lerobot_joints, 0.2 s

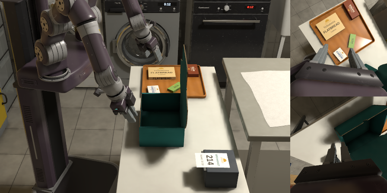R joints 33 28 9 113 -133 -36 108, 427 -318 168, 29 32 -90, -3 94 33, 18. L joints -20 11 23 120 -54 34 -49, 386 174 179, 22 40 -89, 89 -46 1, 65. Torso joints 716. Base. Camera 777 -1438 986, -22 82 -53, 97 26 0
{"right_j1.pos": 33.5, "right_j2.pos": 27.7, "right_j3.pos": 9.0, "right_j4.pos": 112.9, "right_j5.pos": -133.4, "right_j6.pos": -35.9, "right_j7.pos": 108.0, "right_grip.pos": 19, "left_j1.pos": -20.4, "left_j2.pos": 10.8, "left_j3.pos": 23.3, "left_j4.pos": 120.2, "left_j5.pos": -53.9, "left_j6.pos": 33.8, "left_j7.pos": -49.3, "left_grip.pos": 70, "t1.pos": 715.7, "forward.pos": 0.0, "left.pos": 0.0, "turn_left.pos": 0.0}

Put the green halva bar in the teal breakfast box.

{"right_j1.pos": 35.9, "right_j2.pos": 28.6, "right_j3.pos": 9.5, "right_j4.pos": 109.9, "right_j5.pos": -132.3, "right_j6.pos": -34.7, "right_j7.pos": 97.4, "right_grip.pos": 12, "left_j1.pos": -18.0, "left_j2.pos": 19.1, "left_j3.pos": 24.4, "left_j4.pos": 112.0, "left_j5.pos": -57.0, "left_j6.pos": 32.2, "left_j7.pos": -48.3, "left_grip.pos": 70, "t1.pos": 715.6, "forward.pos": 0.0, "left.pos": -0.1, "turn_left.pos": 0.0}
